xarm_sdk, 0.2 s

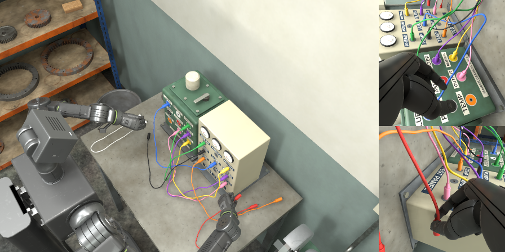R 576 -291 89, 80 5 -60, -6 100 0, 0, tips 13 31 104, 14 48 106, 5 37 57, -8 34 50, -18 34 46. L 461 197 186, 69 25 -67, -34 94 0, 9, tips 12 -24 104, 13 -55 105, 5 -36 62, -8 -34 56, -18 -33 50. Base. Camera 73 -689 1464, 34 47 -81, 80 -60 -1
right.set_servo_cartesian([576.2, -291.3, 89.3, -180.0, 53.3, -176.7])
right.set_gripper_position(0)
right.move_thumb(12.6, 31.2, 104.4)
right.move_index(13.8, 47.9, 105.6)
right.move_middle(5.4, 36.8, 56.7)
right.move_ring(-8.2, 34.5, 50.3)
right.move_little(-17.8, 33.9, 45.8)
left.set_servo_cartesian([460.5, 196.9, 186.0, 179.7, 47.7, -160.4])
left.set_gripper_position(99)
left.move_thumb(12.3, -23.6, 104.3)
left.move_index(12.8, -55.2, 105.5)
left.move_middle(5.5, -36.0, 62.1)
left.move_ring(-8.0, -33.8, 55.6)
left.move_little(-18.1, -32.8, 50.2)
base.move(0.0, 0.0, 0.0)

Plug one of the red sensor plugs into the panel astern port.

right.set_servo_cartesian([540.9, -291.1, 147.2, -180.2, 53.3, -176.7])
right.move_thumb(13.2, 36.1, 102.8)
right.move_index(14.1, 42.9, 104.0)
right.move_middle(5.3, 36.7, 56.9)
right.move_ring(-8.3, 34.7, 50.9)
right.move_little(-17.5, 33.9, 45.8)
left.set_servo_cartesian([460.1, 196.9, 186.2, 179.8, 47.7, -160.3])
left.move_thumb(12.3, -23.5, 104.3)
left.move_index(12.5, -55.1, 105.5)
left.move_middle(5.4, -36.1, 62.3)
left.move_little(-18.0, -32.9, 50.3)
base.move(-0.1, 0.0, 0.0)
